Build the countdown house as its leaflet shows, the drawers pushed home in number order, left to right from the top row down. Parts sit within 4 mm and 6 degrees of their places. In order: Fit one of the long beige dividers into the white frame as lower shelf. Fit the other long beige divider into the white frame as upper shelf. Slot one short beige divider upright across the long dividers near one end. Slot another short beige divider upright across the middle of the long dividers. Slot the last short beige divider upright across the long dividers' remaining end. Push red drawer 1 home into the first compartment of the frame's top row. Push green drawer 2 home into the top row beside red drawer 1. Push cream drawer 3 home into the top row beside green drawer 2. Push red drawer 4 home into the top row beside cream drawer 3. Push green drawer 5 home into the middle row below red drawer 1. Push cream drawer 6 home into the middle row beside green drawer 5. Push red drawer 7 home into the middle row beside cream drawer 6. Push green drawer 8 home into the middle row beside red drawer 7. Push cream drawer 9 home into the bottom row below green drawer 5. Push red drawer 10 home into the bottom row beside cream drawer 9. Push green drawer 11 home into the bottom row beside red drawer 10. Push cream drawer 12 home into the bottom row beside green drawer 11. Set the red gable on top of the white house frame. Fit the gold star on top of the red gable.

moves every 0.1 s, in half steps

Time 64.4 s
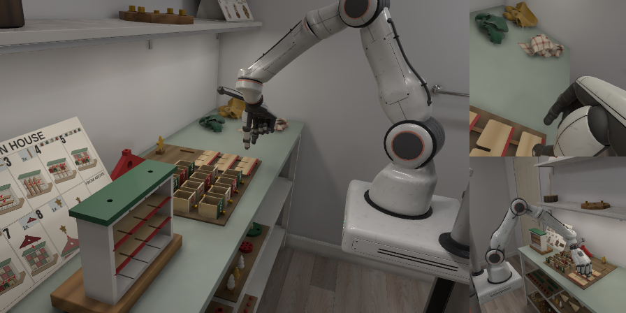C522 R525618578496600502546500589022t521536677i522598678m508562605r486557593l470556585e581494491

R502518496502500502500
R504540494504500506500
R504554494
R504550496502502504500
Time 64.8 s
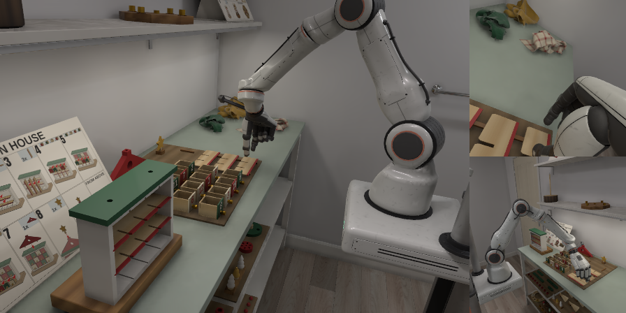C522 R525626577493600504546500589022t521536677i522598678m508562605r486557593l470556585e579495492

R502536498
R502520500
R502510500
R504506500
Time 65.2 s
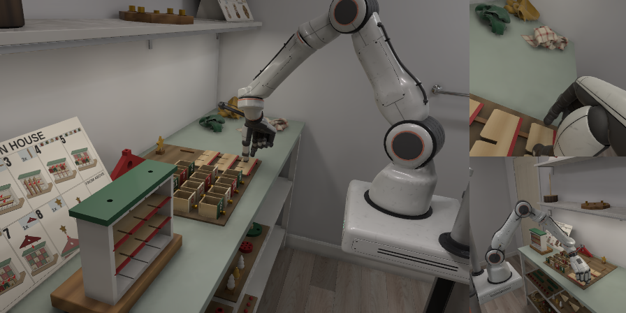C522 R525632577492600504547500589022t521536677i522598678m508562605r486557593l470556585e576498494

R504504500
hold
R502504498
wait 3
Rt500504500i499495500
hold
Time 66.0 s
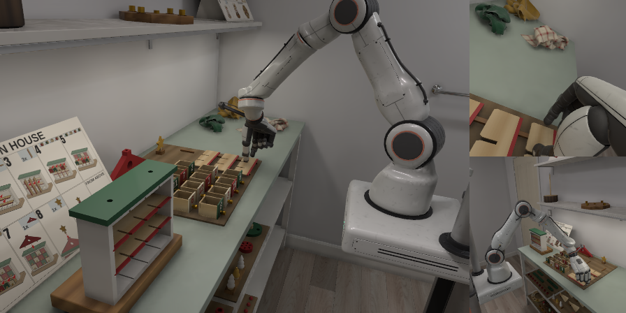C522 R525632577492600504546500589022t521536676i522597678m508562605r486557593l470556585e577498495

Rt500504500i500494500
Rt500505500i500494500
Rt500499500i500494500
Ri500493500
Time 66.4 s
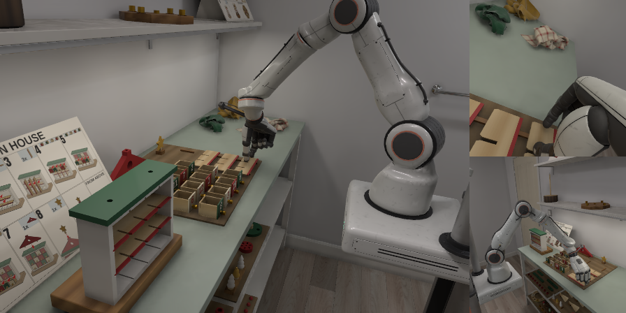C522 R525632578492600504546500589016t521539677i522591679m508562605r486557593l470556585e577498495

Ri501493500
Ri501492499
Rt500501500i500496499
Rt500506499i501492497m500500498r500500499l500500498
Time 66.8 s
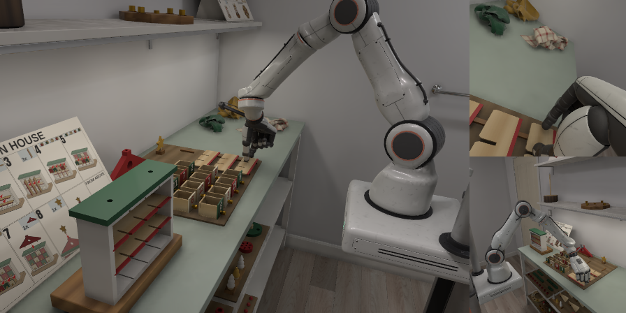C522 R525632578492600505547499588016t522537677i522587679m508562605r486557593l470556585e576498495

Rt500510498i501488496m500499495r500500496l500500496
Rt501513498i502486496l501500496
R502502496m500500495r500500496l501501496
R502496496m500500495r500500496l501501496
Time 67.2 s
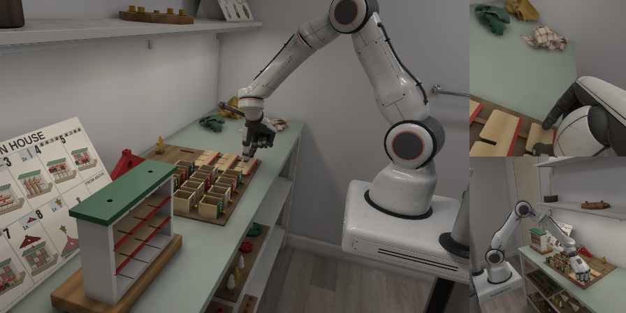C522 R525632578492600505547499589015t522537677i522587679m509562601r486557590l470556581e576498494

R502484498t500512497r500501496
R500464498m500500496r500501496l500501497
R498444490500496500500m500500496r500501496l500501497
R491432474500492500500
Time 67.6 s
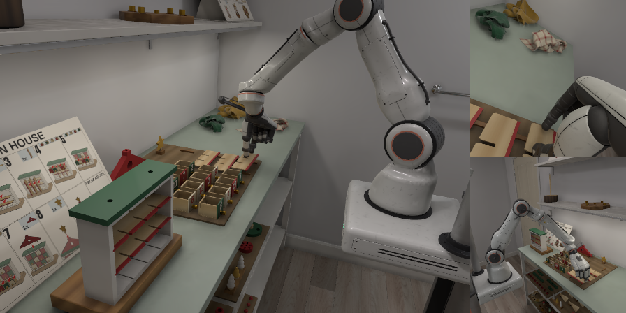C522 R525625577492600505545499589016t522537677i522586679m509562596r486557584l470558576e579495492

R482430455500490500500m500500496r500501496l500501497
R473434435500488500500m500500496l500501497
R469442421500486500500
R466452413498486500500m500501497r499502499
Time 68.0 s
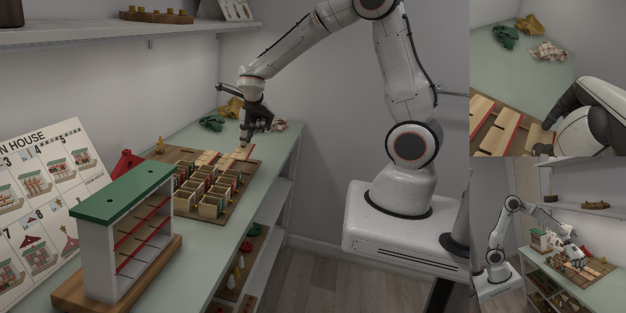C522 R519611564491600505537498593016t522537677i522586679m509563591r486558581l469559573e587488481

R464460409498486500500
R462460405498486500500
R462462405498488498500r500502499
R462464405496488498500
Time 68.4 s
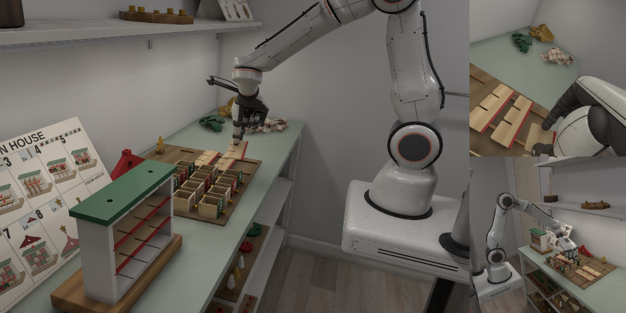C522 R512603547491600505529498596016t522537677i522586679m509564589r485560580l469559573e591484472

R462464405496486500500
R464464405496486500500
R464464403498486500500
R462464403498486500500
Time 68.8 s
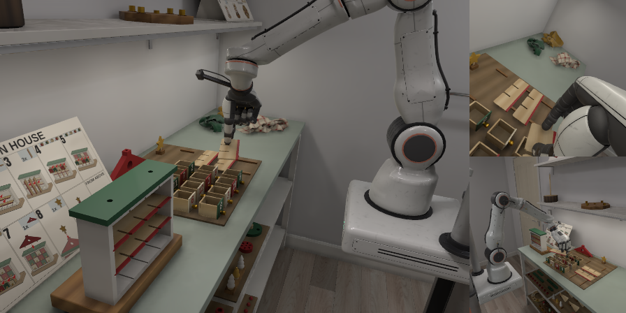C522 R503595523491600504519498598016t522537677i522586679m509564589r486561580l469559572e595483465

R462464407496486500500
R460464406496486500500
R462464407496488500500
R462464405496486500500
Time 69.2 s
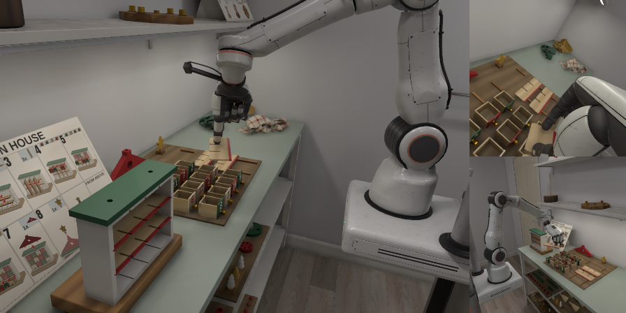C522 R494587503491600503509498600016t522537677i522586679m509564589r486561580l469559572e596482461

R462464407496486500500
R462464405498486500500
R462466407498486500500
R462466407496486500500
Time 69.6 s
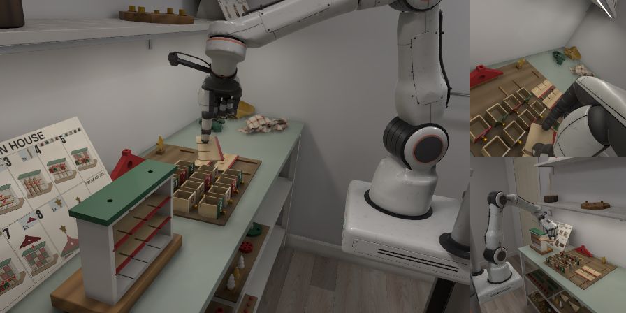C522 R487580485491600502500498600016t522537677i522586679m509564589r486561580l469559572e594483458

R460466408496488500500
R460468408498488500500
R456472408498486500500
R454476408498486500500
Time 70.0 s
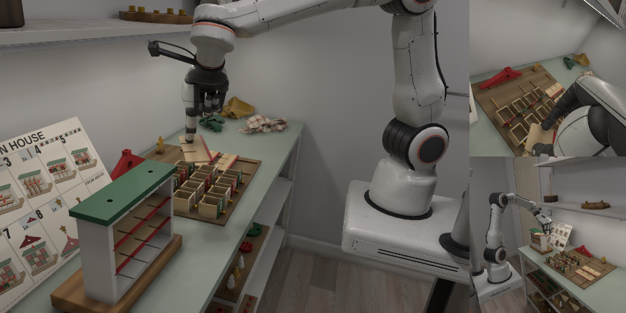C522 R477572462491600500490499599016t522537677i522586679m509564589r486561580l469559572e589485453

R450480406498486500500
R448484406498486500500
R448490412498486500500
R450494414496486502500
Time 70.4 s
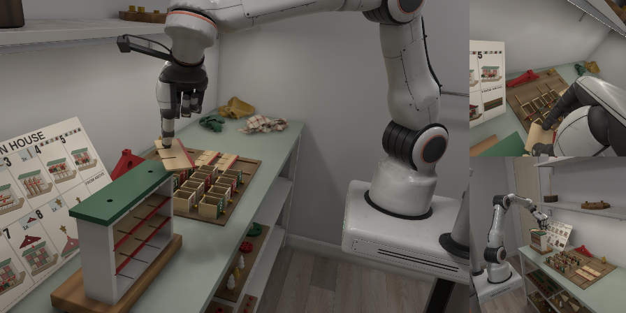C522 R466569442492600500480499598016t522537677i522586679m509564589r486561580l469559572e578490445

R457504426496486502500
R466516441498486502500
R476524463498490502500
R491526484
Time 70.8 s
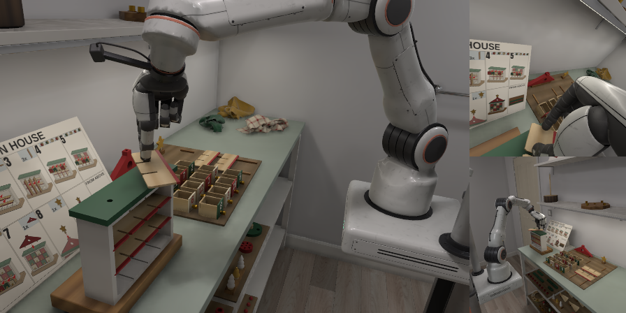C522 R458572428493600499471499596016t522537677i522586679m509564589r486561580l469559572e571495440

R500522498
R502514500
R502506502
hold
